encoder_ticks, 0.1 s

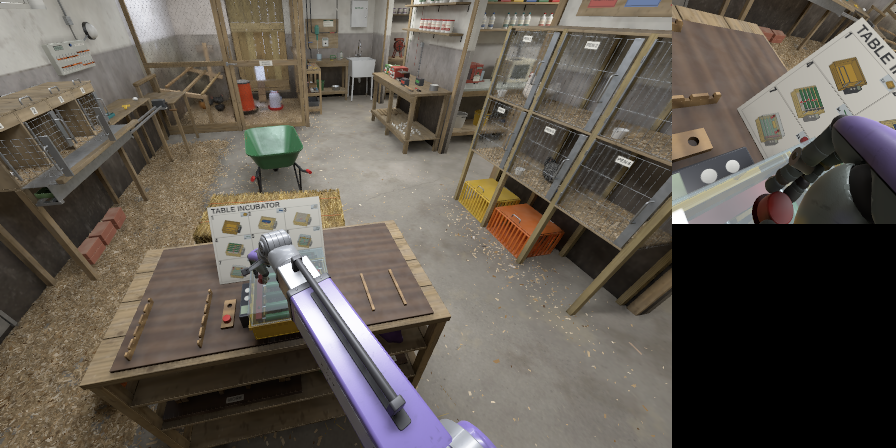R joints -16 93 54 7 -58 -10, 655 210 1032, -2 1 -100, 91 41 -1, 21, tips 15 27 122, 25 62 123, 6 65 123, -8 28 65, -17 31 57. Torso joints 704. Base. Camera 39 147 1696, 75 -23 -62, -29 -96 0
1867,3109,54,2128,1392,1935,21,15,27,122,25,62,123,6,65,123,-8,28,65,-17,31,57,704,0,0,2048

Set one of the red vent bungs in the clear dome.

1866,3117,55,2128,1385,1936,26,15,24,122,25,65,124,6,68,123,-8,28,64,-16,31,58,704,0,0,2048
